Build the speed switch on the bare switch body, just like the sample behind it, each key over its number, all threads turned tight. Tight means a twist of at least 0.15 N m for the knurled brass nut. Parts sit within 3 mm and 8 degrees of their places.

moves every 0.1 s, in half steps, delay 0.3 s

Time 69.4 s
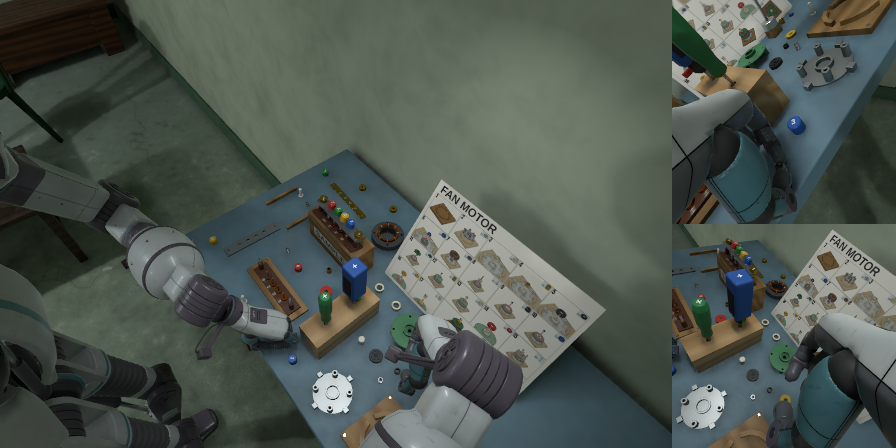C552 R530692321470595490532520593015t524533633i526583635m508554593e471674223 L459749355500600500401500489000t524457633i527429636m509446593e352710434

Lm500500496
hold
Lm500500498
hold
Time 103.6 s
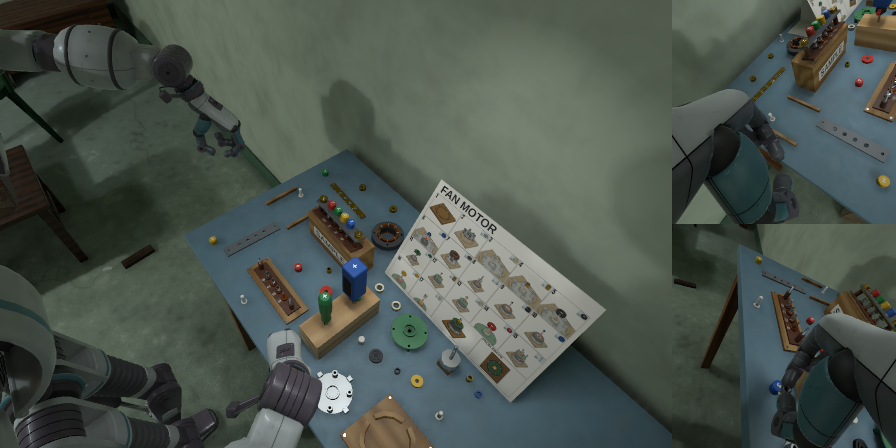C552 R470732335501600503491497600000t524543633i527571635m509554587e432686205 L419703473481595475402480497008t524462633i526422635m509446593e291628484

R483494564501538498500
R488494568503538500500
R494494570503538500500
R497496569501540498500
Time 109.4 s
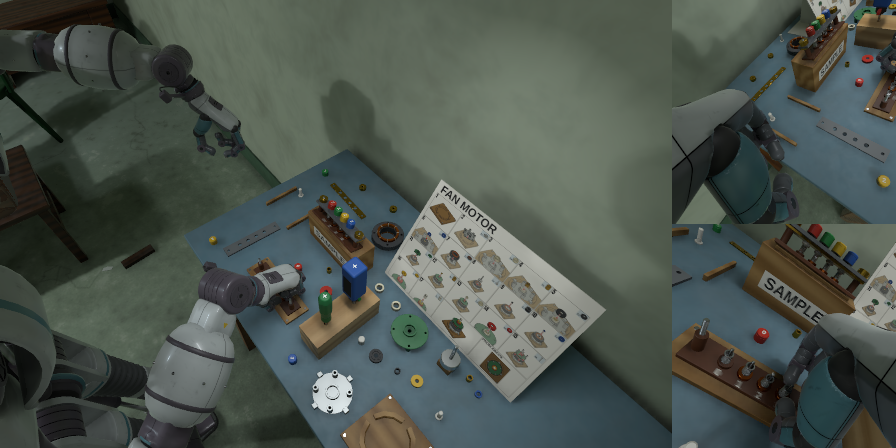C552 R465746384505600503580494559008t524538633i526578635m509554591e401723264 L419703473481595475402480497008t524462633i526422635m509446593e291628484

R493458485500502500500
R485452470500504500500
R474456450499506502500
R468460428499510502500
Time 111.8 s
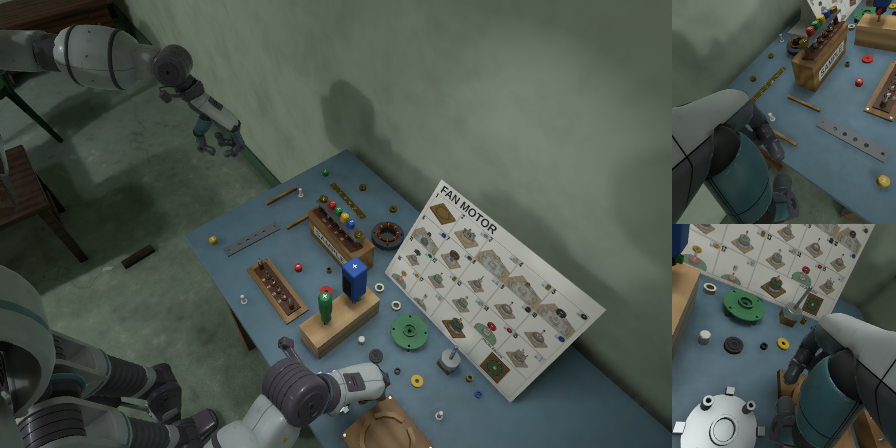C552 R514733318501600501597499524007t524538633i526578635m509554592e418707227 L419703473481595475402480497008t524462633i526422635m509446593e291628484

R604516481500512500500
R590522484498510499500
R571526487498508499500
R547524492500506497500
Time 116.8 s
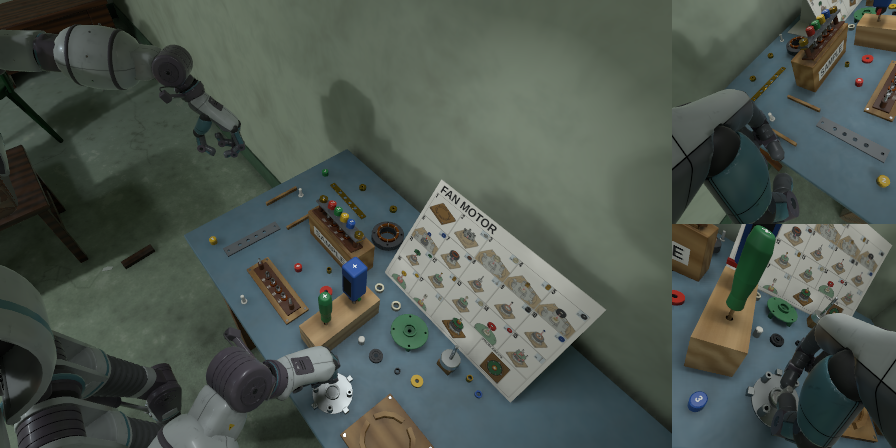C552 R483731329504600502594496535000t524544633i528569636m509554587e399707223 L419703473481595475402480497008t524462633i526422635m509446593e291628484

R430496580502488501500
R442498591500488500500
R459498599500488500500e512538583
R477496604500488500500
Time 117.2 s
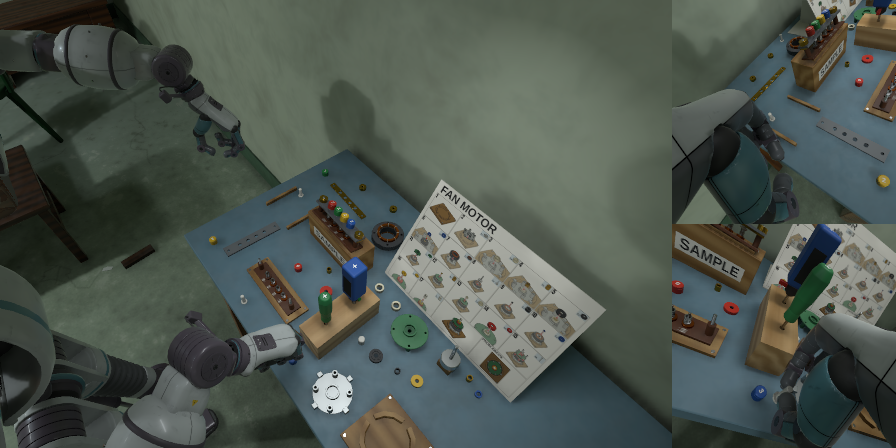C552 R466731341504600502590495543000t524544633i528569636m509554587e391710229 L419703473481595475402480497008t524462633i526422635m509446593e291628484

R495498607502488501500
R509504607502488501500
R522510600503488500500
R530516585501488498500
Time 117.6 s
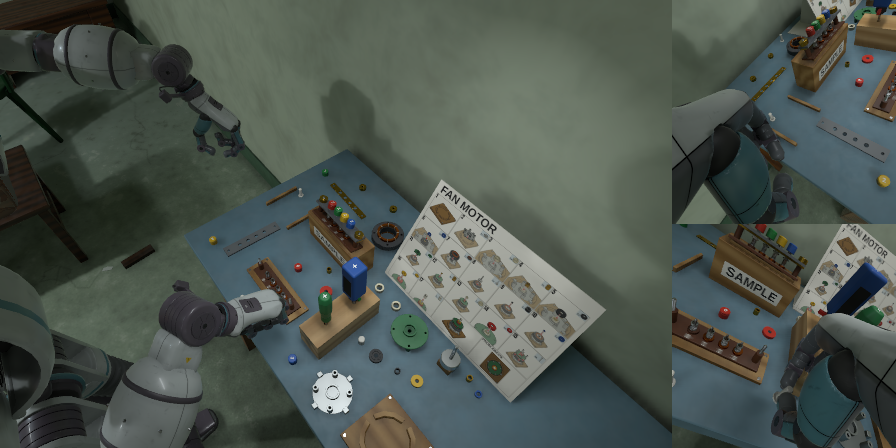C552 R459730364505600502586495551000t524544633i528569636m509554587e393720250 L419703473481595475402480497008t524462633i526422635m509446593e291628484

R528518567
R523518543503494500500
R513514524503496500500
R504508508
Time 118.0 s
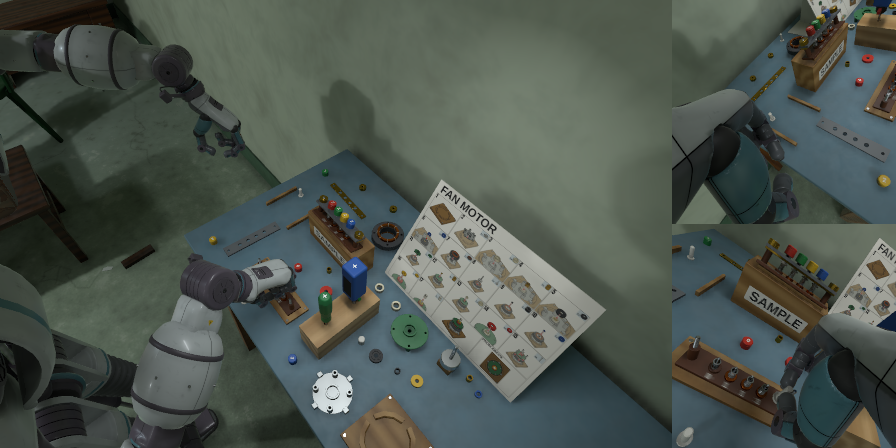C552 R463733381505600502582495557000t524544633i528569636m509554587e400723263 L419703473481595475402480497008t524462633i526422635m509446593e291628484

hold
hold
R501500498
hold
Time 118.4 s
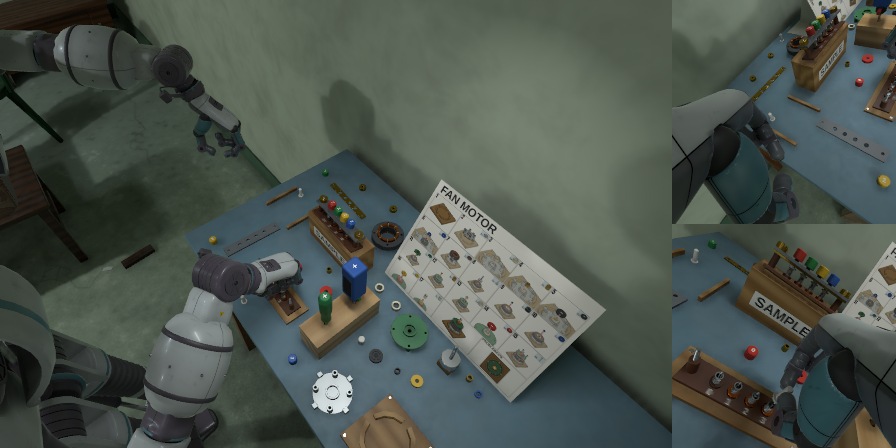C552 R465735385505600503581494559000t524544633i528569636m509554587e403724268 L419703473481595475402480497008t524462633i526422635m509446593e291628484

hold
R501502498
R501504498
R500506497e506500492
R500508497
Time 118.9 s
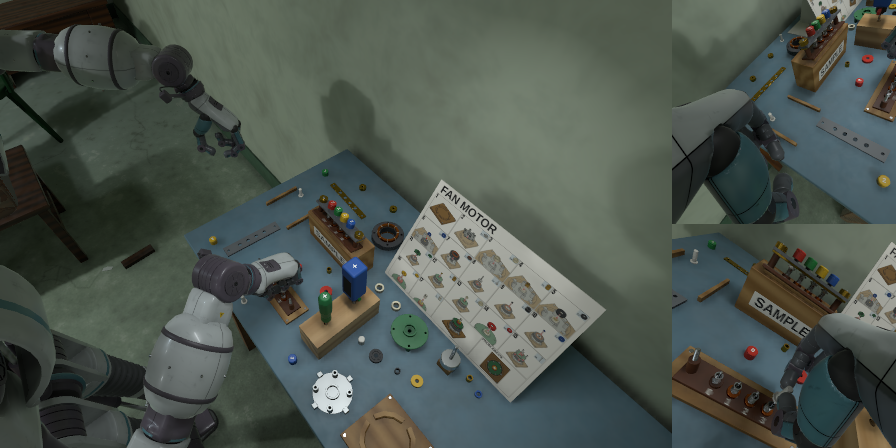C552 R465735385505600504581494558000t524544633i528569636m509554587e403724268 L419703473481595475402480497008t524462633i526422635m509446593e291628484

R501510498
R502508501
R500510500
R500510500
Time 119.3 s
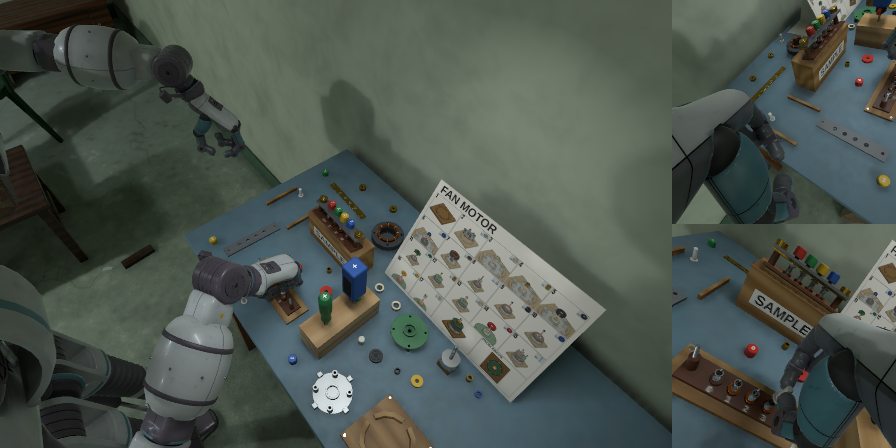C552 R465736384505600503581494558000t524544633i528569636m509554587e404724266 L419703473481595475402480497008t524462633i526422635m509446593e291628484

R500510500
R500510500
R500510500
hold
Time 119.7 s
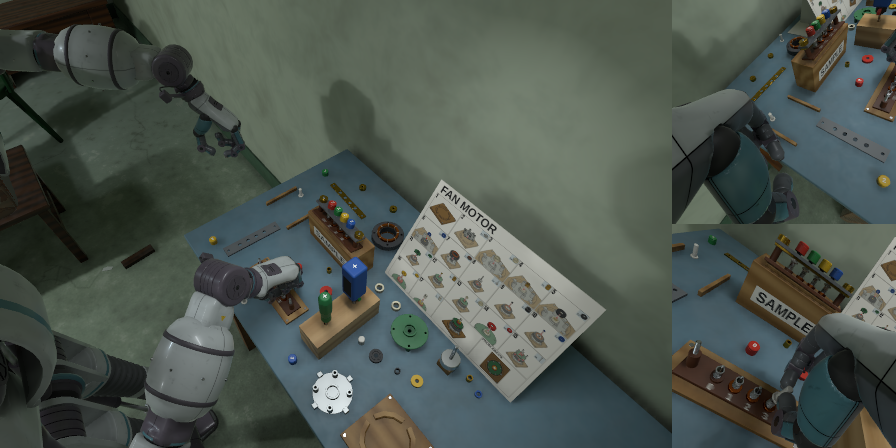C552 R466738385505600503581494558000t524544633i528569636m509554587e403724266 L419703473481595475402480497008t524462633i526422635m509446593e291628484

hold
hold
hold
hold
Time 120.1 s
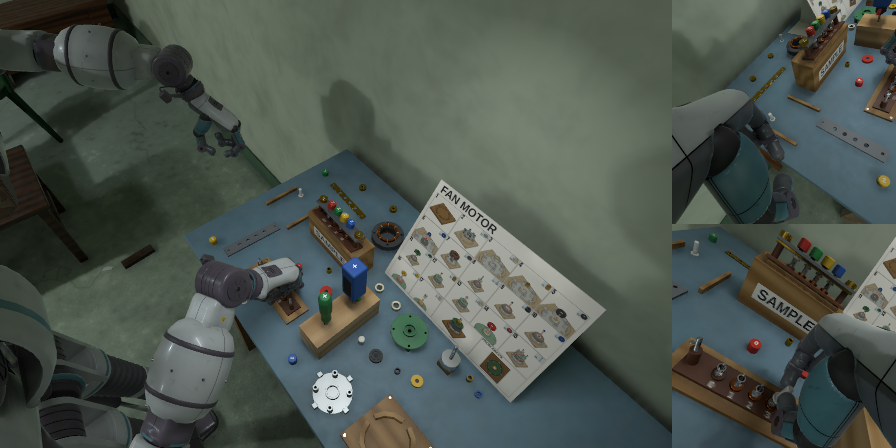C552 R466740385505600504581494558000t524544633i528569635m509554587e403724265 L419703473481595475402480497008t524462633i526422635m509446593e291628484

hold
hold
hold
hold
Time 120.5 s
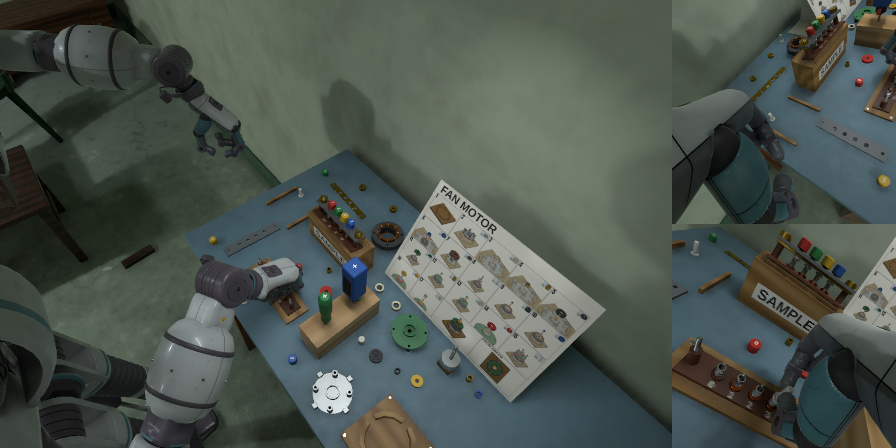C552 R466740385505600504581494558000t524544633i528569635m509554587e403724265 L419703473481595475402480497008t524462633i526422635m509446593e291628484

Rt501501500 L503500500
Ri500499500 L517500497501502498500
R500500500t500500499i500499500 L535500493502504497500
R500494500t500499500i500501500 L558502487505508496500
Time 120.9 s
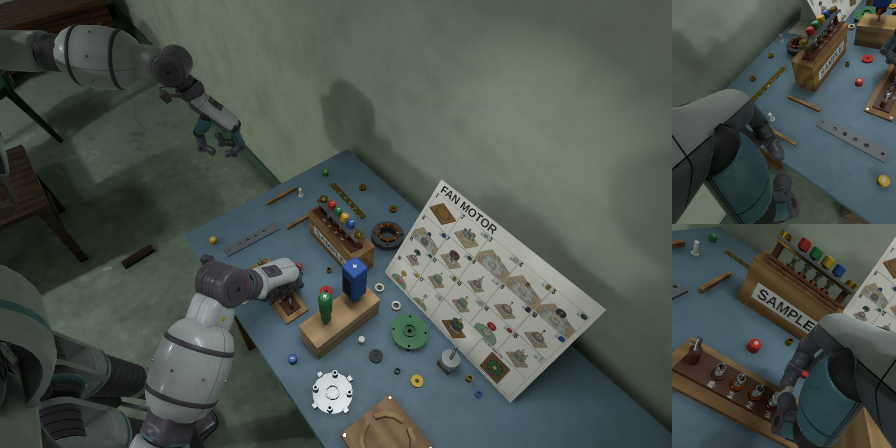C552 R466740385505600504581494558000t524544633i528569635m509554587e403724265 L419703473481595475402480497008t524462633i526422635m509446593e291628484

R501484498 L578506484508512496500
R504470498t500499500i500502500 L594512479509514494500
R506454495499498502500t500498500i500502500 L602516477509516494500
R511436491t500494500i499506500m500500501 L608520476509516491500
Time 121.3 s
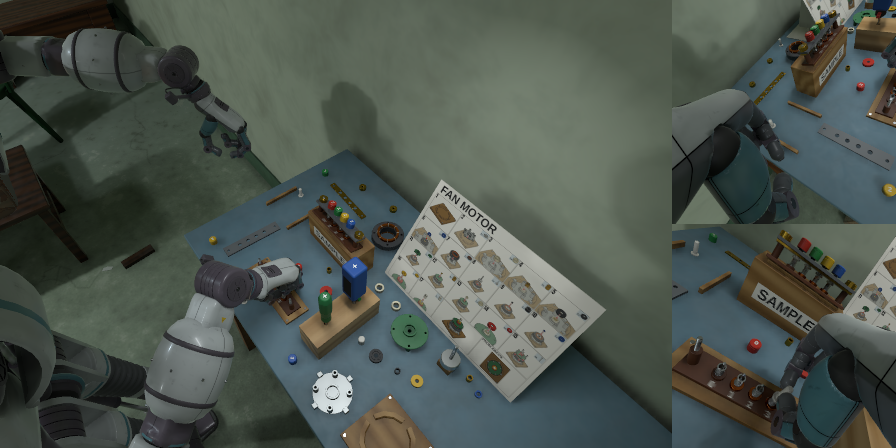C552 R465739384505600503581494558000t524543633i528570636m509554587e403724266 L427703471482596478402482501008t524462633i526422635m509446593e300638485

R519420484499496504500i499507500m500500503 L607524478509516491500
R526412477499494504500t500497500m500500505e557494516 L605526477510514493500
R531410470498490506500i499503500 L605524477511514491500
R534410466498490506500t500501500m500500503 L608524476511516491500
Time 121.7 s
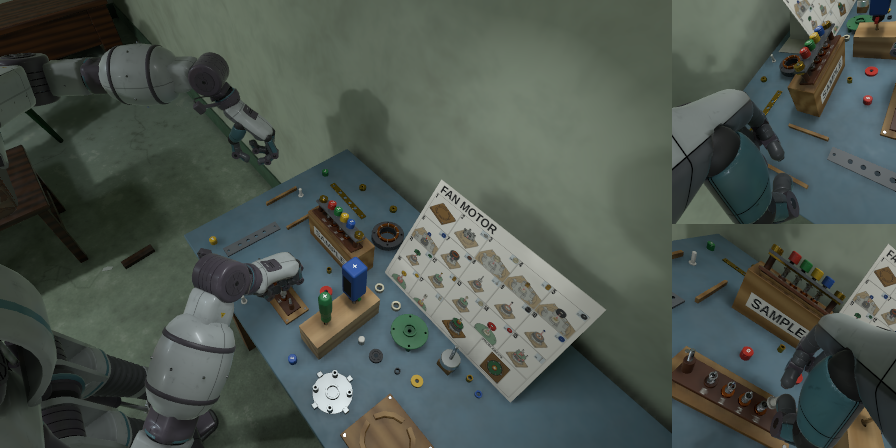C552 R467731384505600503580494559002t524541633i528573636m509554587e406724268 L445706467484597484402485510008t524462633i526422635m509446593e315651485

R534412466498490506500 L605528477510516493500
R537412465498490506500 L605528477509514491500
R540414465497490508500 L604526478510514490500
R547420458497488510500 L604526478511516491500e595520477
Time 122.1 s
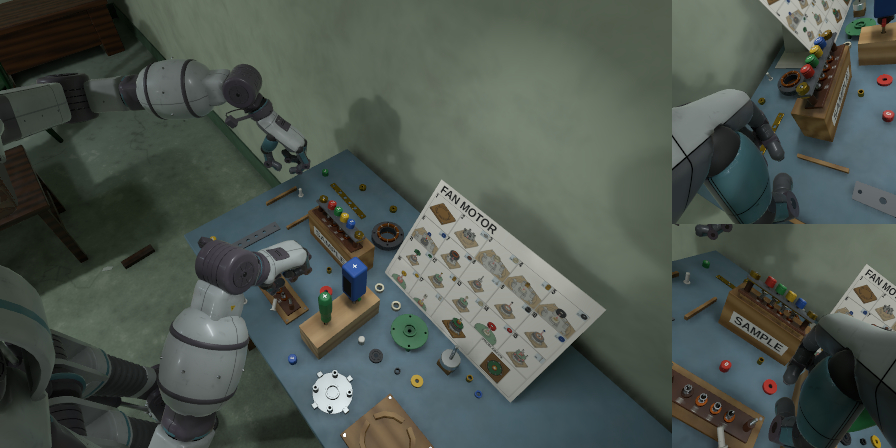C552 R472713378501600503577497564008t524538633i526578636m509554592e418722271 L467711463488599492402490519008t524462633i526422635m509446593e335662482

R554428452497486510500 L605524477511516491500e596514475
R565444443497484510500e590464478 L607526478509514491500
R569462438496482512500e606444424 L605528477509514491500
R576482431496480512500e610422374 L604526478510514490500
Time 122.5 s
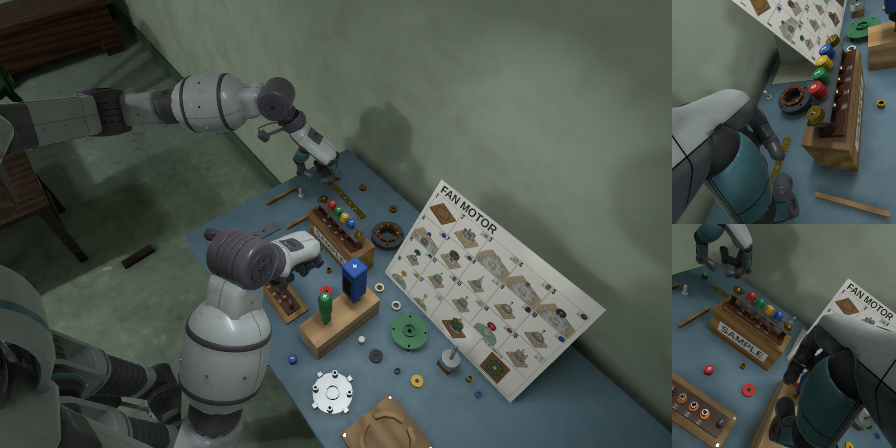C552 R480695371496600502572501569008t524538633i526578636m509554592e432719276 L488716459493600499405493529008t524462633i526422635m509446593e356668477

R578498428498480513500e596408352 L605526477511516491500
R577510427500480514500e564416366 L604526478511516491500
R576520429500482514500e533440403 L604528478510516490500
R575524433500482514500e513462438 L603528480510514490500
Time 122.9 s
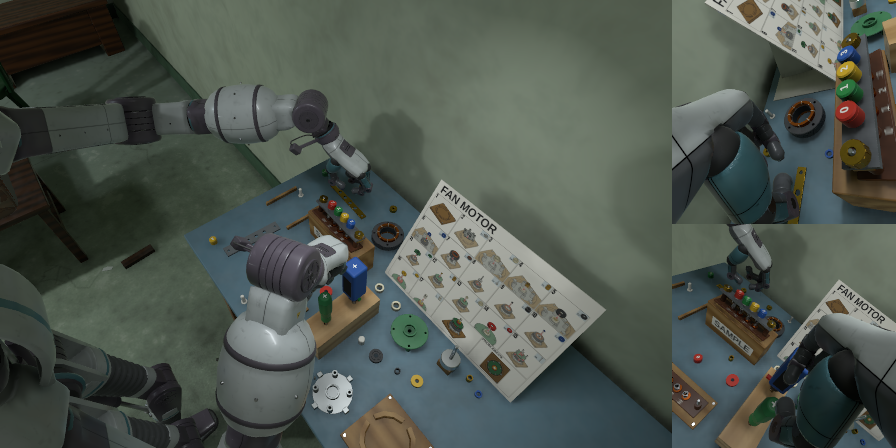C552 R494687357488599499561508579008t524538633i526578636m509554592e456704255 L513722454499600506408497540008t524462633i526422635m509446593e380671468

R574530435498482513500e506474457 L602530482510514490500
R574532435498482513500e509476467 L604532481510514490500
R574534435499482512500e511476471 L600538481510514493500
R567534440497482510500e512478479 L587542481509512494500
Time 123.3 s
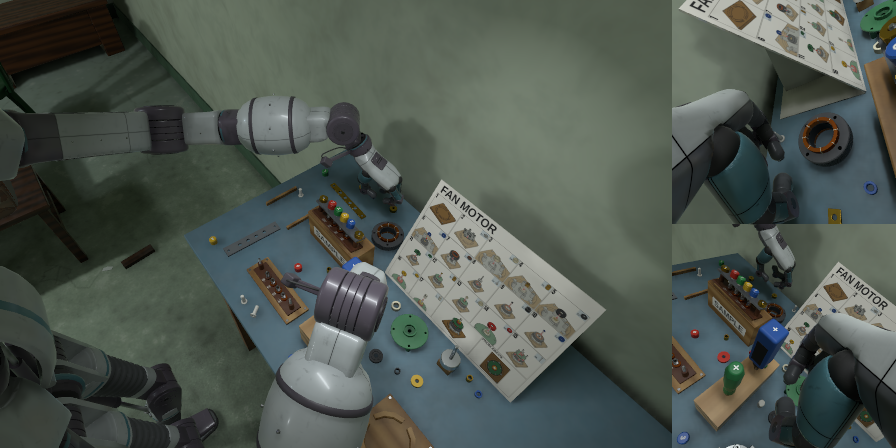C552 R507690345480598496551514585008t524538633i526578636m509554592e461696242 L531727449504599511413498549008t524462633i526422635m509446593e395670460

R556528449497486508500 L569540486507510493500
R540522465498490506500 L546536494505506493500
R523516477499494504500 L524534497503504495500
R511506488 L510516503
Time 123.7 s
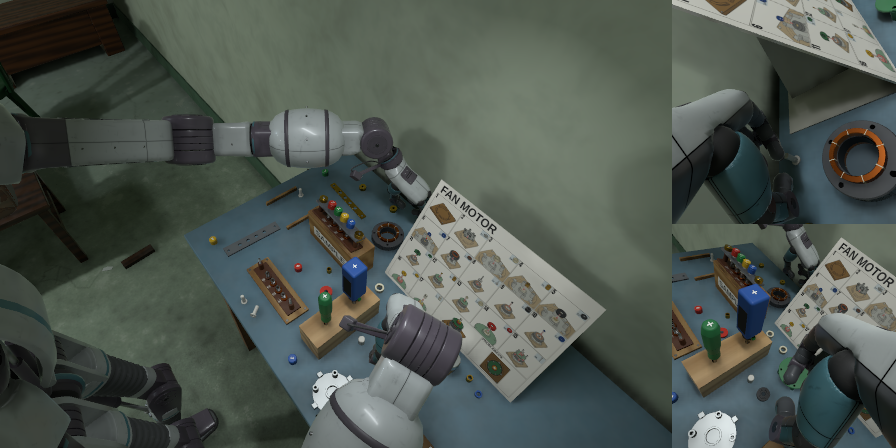C552 R521696331473596492538518591008t524538633i526578636m509554592e463691236 L552734445510598516418499557008t524462633i526422635m509446593e415666446

L503504502
R500500500
hold
hold
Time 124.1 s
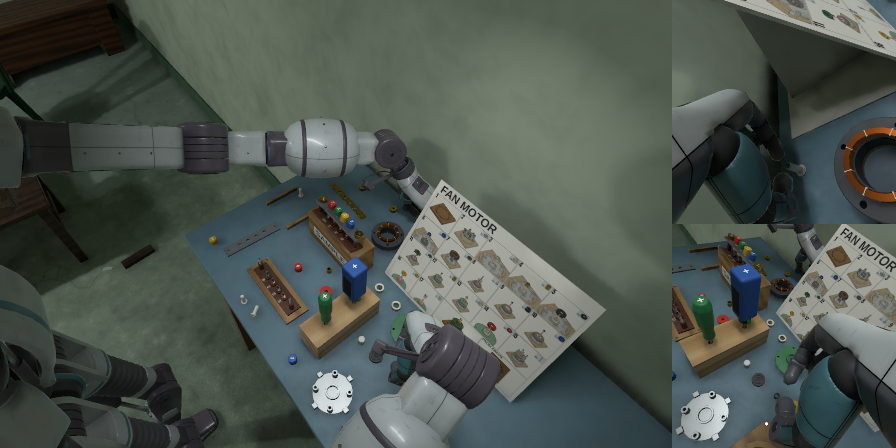C552 R527699326470595490532520593008t524538633i526578636m509554592e464689235 L559739444513598518420500560008t524462633i526422635m509446593e424664437

L505508496
L509516491
L507524490
L505526493
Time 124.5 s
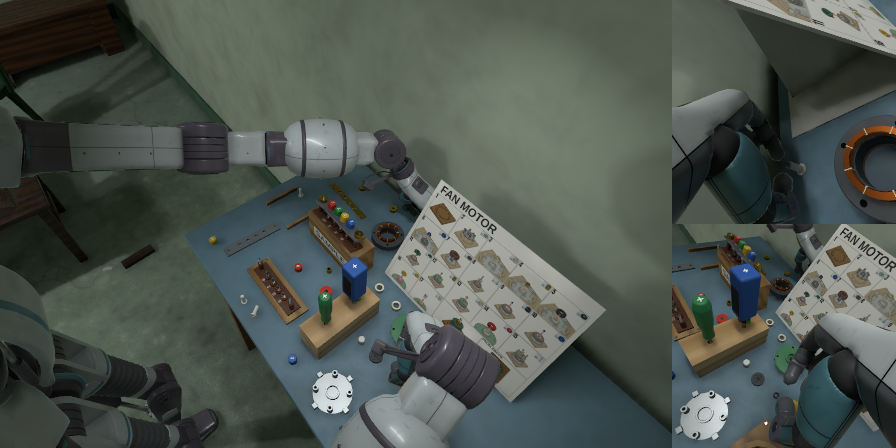C552 R527699326470595490532520592008t524538633i526578636m509554592e464689235 L559739444514597518420500560008t524462633i526422635m509446593e423664437

L501524498
R500500500 L501518498
hold
hold
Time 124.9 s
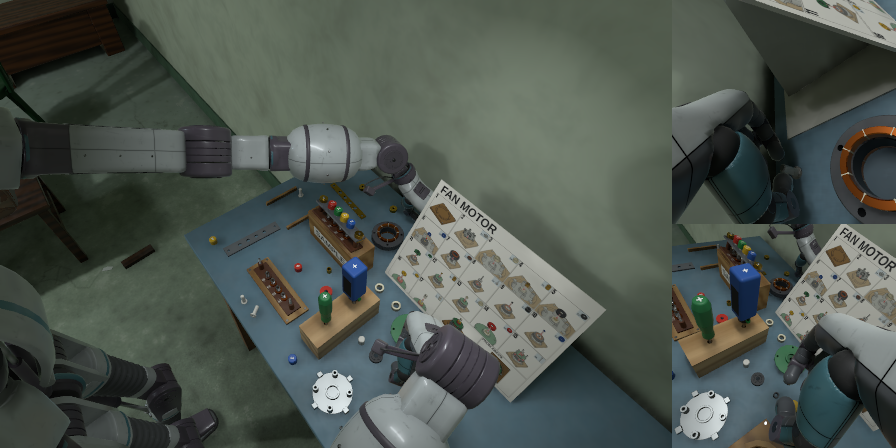C552 R527699326470595490533520592008t524538633i526578636m509554592e464689235 L560744443514597518420500560008t524462633i526422635m509446593e426664433

L500500500
hold
hold
L502500501t500497500i500504500
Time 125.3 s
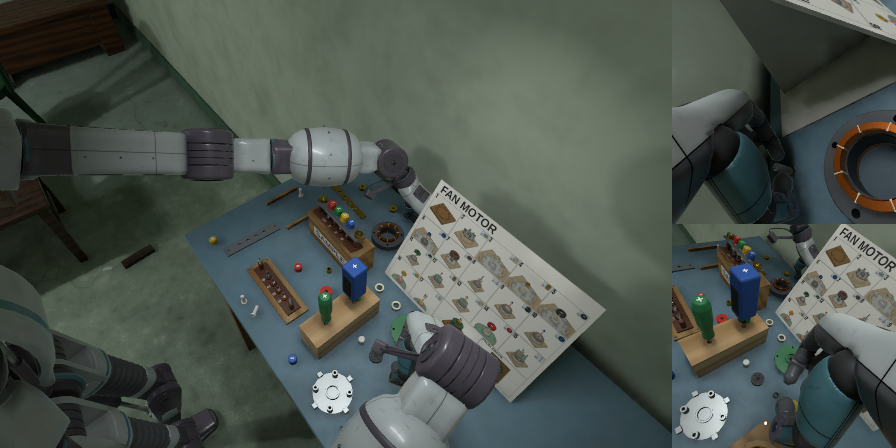C552 R527699326470595490533520592008t524538633i526578636m509554592e464689235 L560746442514597518420500560008t524462633i526422635m509446593e427664432

Lt500495500i501505500
L503500500i501505500
Lt500497500i501505500
Lt500498500i500505500
Lt500497500i500505500
Lt500497500i500502500
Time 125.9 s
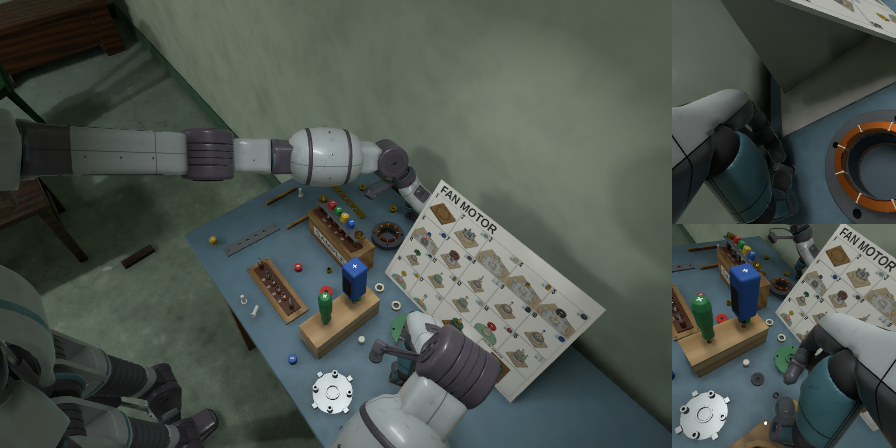C552 R527699326470595490533520592008t524538633i526578636m509554592e464689235 L560746443514597518420500560002t524458633i527426635m509446593e427664432

Lt500500499i500501499m500500499
Lm500500497
L500500500m500500496
L500492500t501498499i501503499
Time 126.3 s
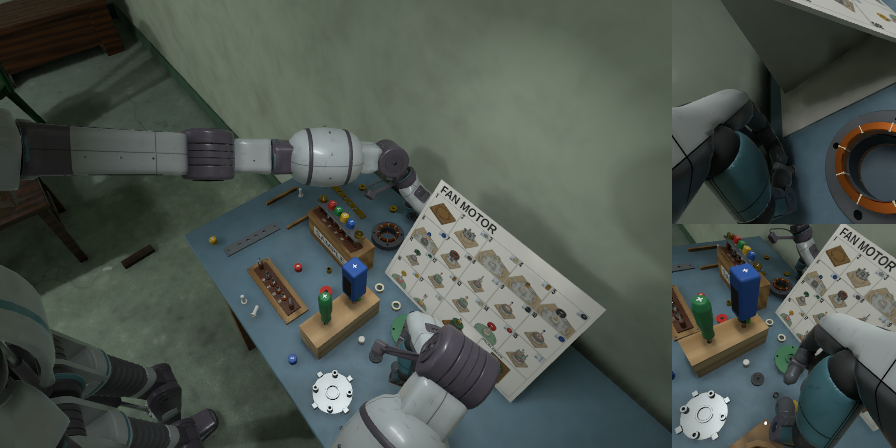C552 R527699326470595490533520592008t524538633i526578636m509554592e464689235 L561746442514597518420500560000t524456634i527430636m509446593e428664431

L499482502m500500497
L495466504
L488454503500498500500t500498500
L470442511500492500500
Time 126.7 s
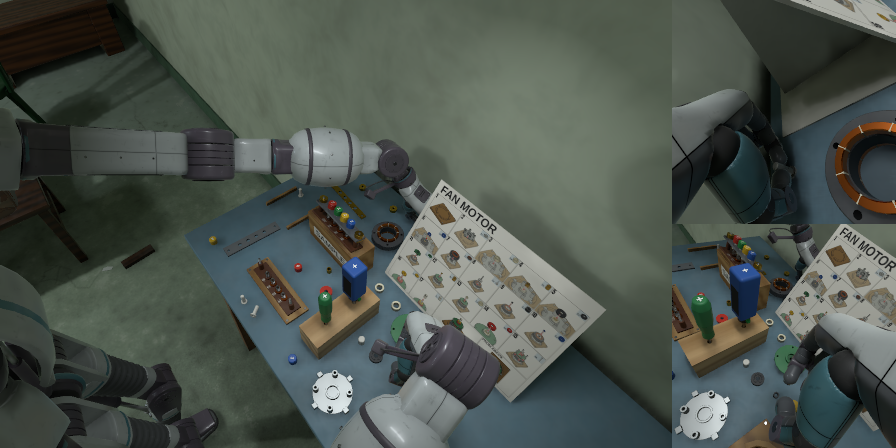C552 R527699326470595490533520592008t524538633i526578636m509554592e464689235 L560745442514597518420500560000t524457633i528431635m509446589e427664433

L448434517500488500500
L432428523498484499500e410512591
L426424521498482499500
L426422511498480499500
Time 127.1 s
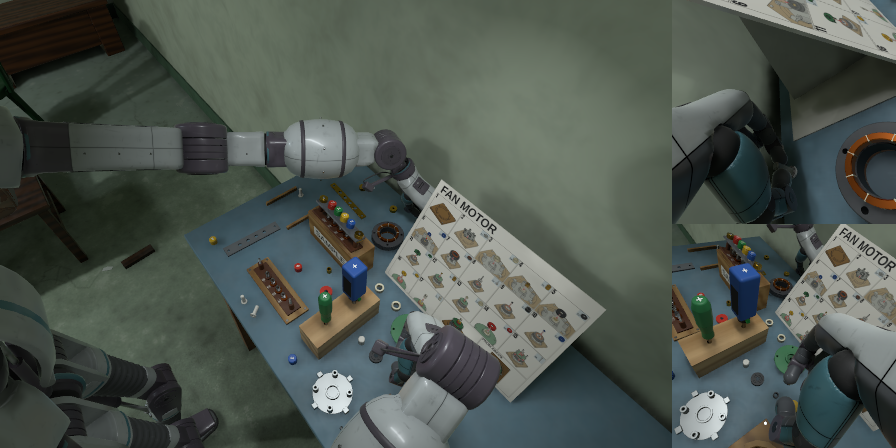C552 R527699326470595490533520592008t524538633i526578636m509554592e464689235 L558737443513597519419500558000t524457633i528431635m509446587e421665440

L426422494498478499500
L426424484497476500500
L424424483499474502500
L425426481500474500500
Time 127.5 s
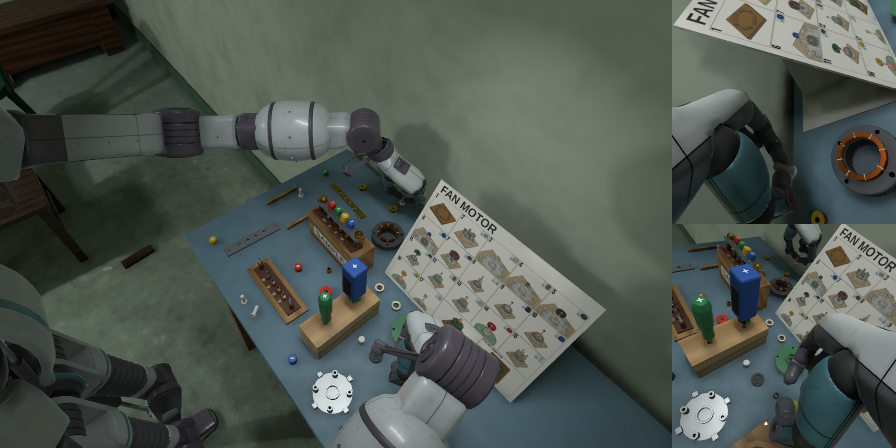C552 R527699326470595490533520592008t524538633i526578636m509554592e464689235 L544722448512597521412501548000t524457633i528431635m509446587e403667457

L426436476500474500500
L425448464500474500500
L423458453499474502500
L417466443499472502500
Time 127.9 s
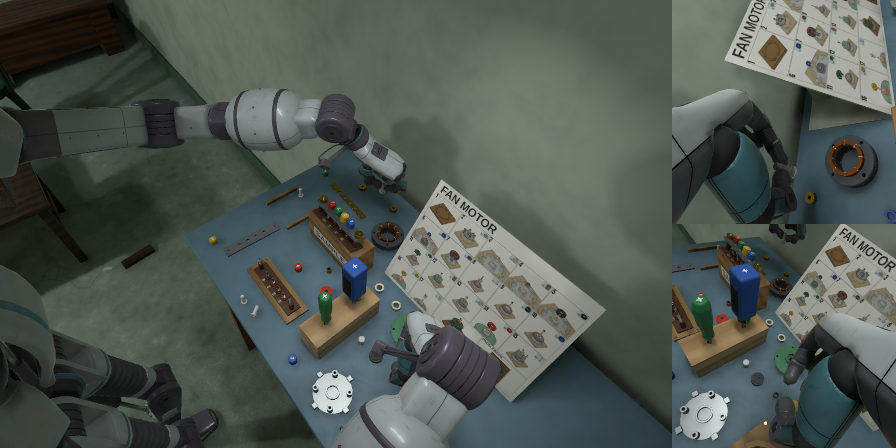C552 R527699326470595490533520592008t524538633i526578636m509554592e464689235 L528706444509597522405502532000t524457633i528431635m509446587e389668466

L417468443500472500500e467514506
L425480444500474500500
L434494448500476500500
L439518444499474502500
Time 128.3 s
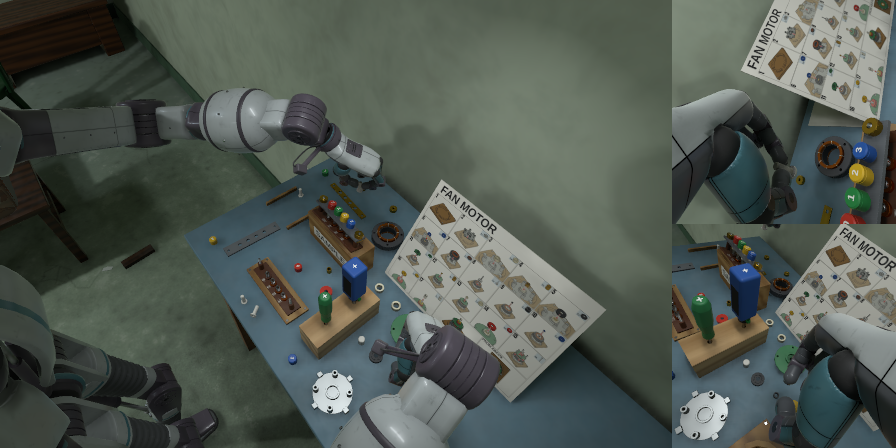C552 R527699326470595490533520592008t524538633i526578636m509554592e464689235 L510696434506597523401503511000t524457633i528431635m509446587e377672469

L441536438499472502500
L438552431500470500500
L435556429502468501500e489554457
L432558427502466501500e491554454
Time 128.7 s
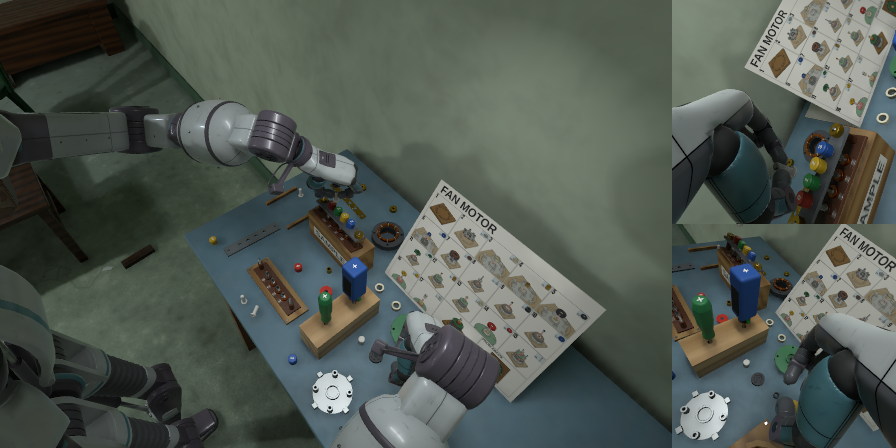C552 R527699326470595490533520592008t524538633i526578636m509554592e464689235 L496697424503597524400504494000t524457633i528431635m509446587e373678465

L434556428502466501500
L436560427500468500500
L439562427500468500500
L442568429502470501500e489556436
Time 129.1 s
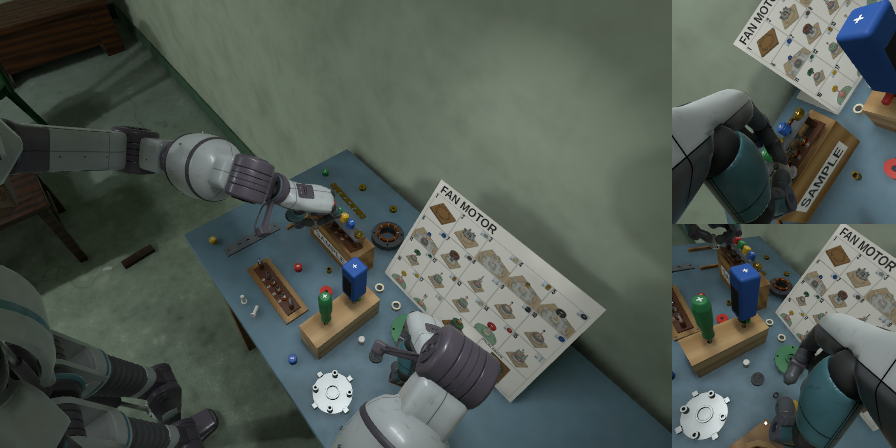C552 R527699326470595490533520592008t524538633i526578636m509554592e464689235 L484706412499597523403505475000t524457633i528431635m509446587e370686459

L448572428502472501500e491550437
L457572437502478501500
L466566448502482501500
L478554469502488501500
